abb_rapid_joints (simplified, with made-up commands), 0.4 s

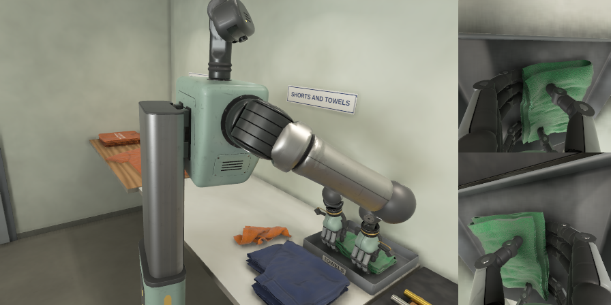R joints 62 25 -88 70 -56 -26 -64, 619 -131 32, 25 7 -97, -96 -14 -25, 39, tips 0 -29 145, 23 28 147, 0 28 147, -23 28 147. L joints 70 6 -105 65 -57 -25 -24, 596 9 34, 28 0 -96, 95 17 27, 38, tips 0 29 145, 23 -27 147, 0 -27 146, -23 -27 147. Torso joints 865. Base. Camera -227 -795 722, 36 88 -30, 93 -36 5
T_ROB_R: MoveAbsJ [61.7,25.1,-87.7,69.8,-56.0,-26.0,-63.7], v10, fine, tool0;
T_ROB_R: g_MoveTo 39.5;
T_ROB_R: Set_thumb [0.0,-29.4,145.1];
T_ROB_R: Set_index [23.0,27.7,147.0];
T_ROB_R: Set_middle [0.0,27.7,146.7];
T_ROB_R: Set_ring [-23.0,28.1,146.9];
T_ROB_L: MoveAbsJ [69.8,6.3,-104.9,65.3,-57.0,-25.2,-23.8], v10, fine, tool0;
T_ROB_L: g_MoveTo 37.6;
T_ROB_L: Set_thumb [0.0,28.5,144.7];
T_ROB_L: Set_index [23.0,-26.7,146.5];
T_ROB_L: Set_middle [0.0,-26.8,146.4];
T_ROB_L: Set_ring [-23.0,-26.9,146.7];
Set_torso [865.4];
Set_base [0.0,0.0,0.0];

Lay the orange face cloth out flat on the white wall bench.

T_ROB_R: MoveAbsJ [61.9,24.6,-87.3,68.9,-57.8,-24.9,-63.3], v20, fine, tool0;
T_ROB_R: g_MoveTo 47.9;
T_ROB_R: Set_thumb [0.0,-34.9,145.2];
T_ROB_R: Set_index [23.0,33.1,147.0];
T_ROB_R: Set_middle [0.0,33.1,146.8];
T_ROB_R: Set_ring [-23.0,33.4,147.0];
T_ROB_L: MoveAbsJ [69.8,6.3,-104.2,64.7,-58.0,-23.3,-24.1], v20, fine, tool0;
T_ROB_L: g_MoveTo 47.8;
T_ROB_L: Set_thumb [0.0,34.3,144.7];
T_ROB_L: Set_index [23.0,-32.7,146.5];
T_ROB_L: Set_middle [0.0,-33.4,146.5];
T_ROB_L: Set_ring [-23.0,-32.8,146.8];
Set_base [-0.1,0.1,0.0];
